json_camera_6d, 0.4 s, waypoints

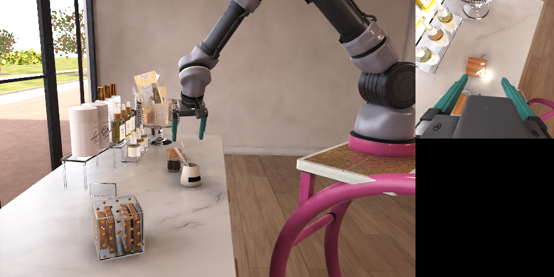R -67 -6 1147, -12 77 63, 96 -7 27, 80. Camera 358, 2 -97 -24
{"arm": {"position": [-0.067, -0.006, 1.147], "rotation": [-0.250, -0.639, 0.727, 0.961, -0.069, 0.269], "gripper": 0.080}}

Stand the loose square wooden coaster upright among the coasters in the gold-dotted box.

{"arm": {"position": [-0.105, 0.025, 1.169], "rotation": [-0.186, -0.688, 0.701, 0.974, -0.035, 0.224], "gripper": 0.080}}
